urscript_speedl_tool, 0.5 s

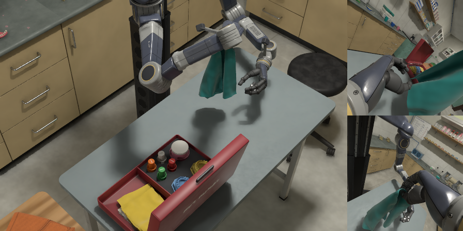R 188 1141 1399, -7 95 31, 30 -28 91, 0, tips 16 43 122, 24 57 125, 6 55 124, -10 43 56, -22 42 51. L 293 1377 1402, -85 19 -49, -50 0 87, 30, tips 15 -24 124, 24 -69 125, 7 -69 125, -10 -40 66, -21 -39 60. Base. Camera 2353, 0 74 67, 100 0 0

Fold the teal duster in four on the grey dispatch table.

speedl(in_tool([0.000, 0.000, 0.000, 0.00, 0.00, 0.00]), a=5) # right
rq_move(255) # right
set_thumb([0.000, 0.000, 0.000]) # right
set_index([0.000, 0.000, 0.000]) # right
set_middle([0.000, 0.000, 0.000]) # right
set_ring([0.000, 0.000, 0.000]) # right
set_little([0.000, 0.000, 0.000]) # right
speedl(in_tool([0.002, -0.008, 0.013, -0.07, 0.02, 0.01]), a=5) # left
rq_move(176) # left
set_thumb([-0.002, 0.005, 0.002]) # left
set_index([0.002, -0.004, 0.002]) # left
set_middle([0.000, -0.004, 0.002]) # left
set_ring([0.000, 0.000, 0.000]) # left
set_little([0.000, 0.000, 0.002]) # left
set_base([0.000, 0.000, 0.000])
